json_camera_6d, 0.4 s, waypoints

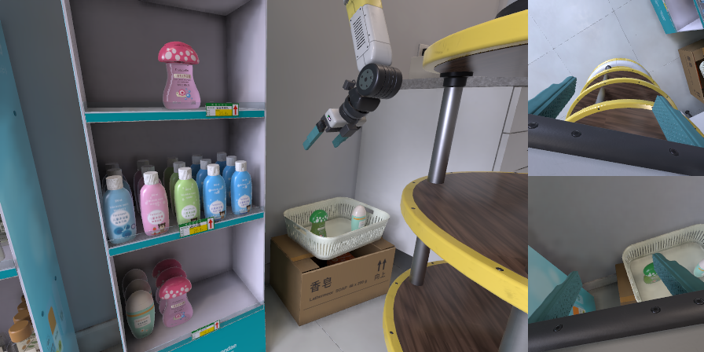R 182 -101 832, -32 45 83, 91 -11 41, 102. L 120 -300 190, -1 96 28, 24 -27 93, 110. Camera 824, 1 -96 -28
{"right": {"position": [0.182, -0.101, 0.832], "rotation": [-0.278, -0.887, 0.369, 0.905, -0.114, 0.409], "gripper": 0.102}, "left": {"position": [0.120, -0.300, 0.190], "rotation": [-0.971, -0.073, 0.226, 0.238, -0.268, 0.934], "gripper": 0.110}}

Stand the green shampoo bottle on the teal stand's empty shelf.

{"right": {"position": [0.224, 0.004, 0.928], "rotation": [-0.304, -0.882, 0.361, 0.885, -0.121, 0.449], "gripper": 0.104}, "left": {"position": [0.120, -0.300, 0.190], "rotation": [-0.971, -0.073, 0.226, 0.238, -0.267, 0.934], "gripper": 0.110}}
